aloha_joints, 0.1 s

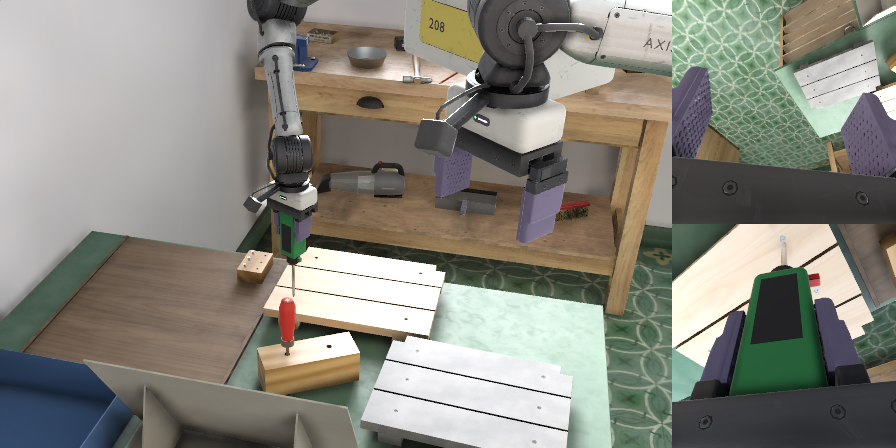R joints 3 68 -75 110 24 -45 52, 152 -382 221, 0 0 -100, 25 -97 0, 42. L joints 108 71 -97 107 99 -98 37, 461 410 733, 0 0 -100, 0 -100 0, 94. Torso joints 752. Base. Camera 979 856 1088, -53 -69 -50, -80 60 2
[1.892, 1.237, -1.691, 1.876, 1.727, -1.714, 0.644, 1.00, 0.060, 1.192, -1.317, 1.916, 0.426, -0.788, 0.906, 0.45, 0.752, 0.000, 0.000, 0.000]

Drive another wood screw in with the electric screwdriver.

[1.892, 1.236, -1.691, 1.875, 1.727, -1.715, 0.644, 1.00, 0.079, 1.278, -1.323, 1.982, 0.462, -0.773, 0.896, 0.34, 0.752, 0.000, 0.000, 0.000]
